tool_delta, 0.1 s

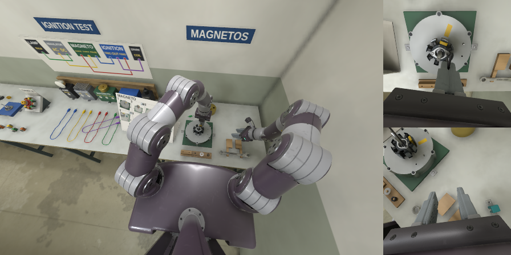R 293 754 388, -43 79 44, 73 1 69, 40. L 70 726 451, 0 100 -1, 95 0 -30, 3. Base. Camera 1688, 0 87 50, 100 0 0

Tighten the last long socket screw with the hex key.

R500500500 L500500495500500483497 B500500500
